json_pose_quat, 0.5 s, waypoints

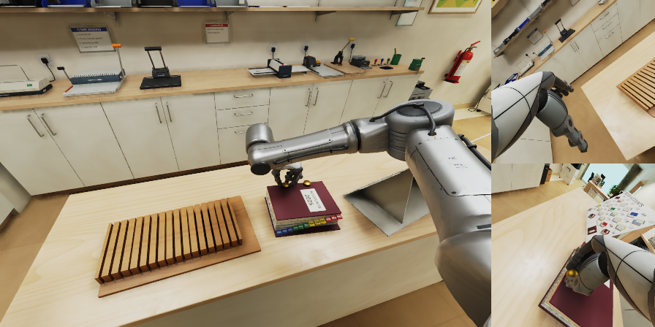R 632 -264 81, 0 0 -100, 5 -100 0, 15, tips 16 36 133, 26 64 134, 6 71 135, -11 46 60. L 430 500 377, 0 0 -100, -100 -1 0, 104, tips 9 10 133, 25 -112 135, 6 -113 135, -11 -113 131. Base. Head -12 38. Camera 140 -16 587, 77 -17 -62, -21 -98 0
{"right": {"position": [0.632, -0.264, 0.081], "rotation": [0.001, 1.000, 0.023, 0.001], "gripper": 0.015, "thumb": [0.016, 0.036, 0.133], "index": [0.026, 0.064, 0.134], "middle": [0.006, 0.071, 0.135], "ring": [-0.011, 0.046, 0.060]}, "left": {"position": [0.430, 0.500, 0.377], "rotation": [0.002, 0.709, -0.705, 0.000], "gripper": 0.104, "thumb": [0.009, 0.010, 0.133], "index": [0.025, -0.112, 0.135], "middle": [0.006, -0.113, 0.135], "ring": [-0.011, -0.113, 0.131]}, "base": [0.000, 0.000, 0.000], "head": [-0.211, 0.662]}

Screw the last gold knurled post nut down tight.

{"right": {"position": [0.627, -0.266, 0.080], "rotation": [0.000, 0.971, 0.241, -0.003], "gripper": 0.022, "thumb": [0.016, 0.032, 0.133], "index": [0.026, 0.070, 0.135], "middle": [0.006, 0.075, 0.135]}, "left": {"position": [0.429, 0.500, 0.378], "rotation": [0.002, 0.709, -0.705, -0.001]}, "head": [-0.212, 0.662]}
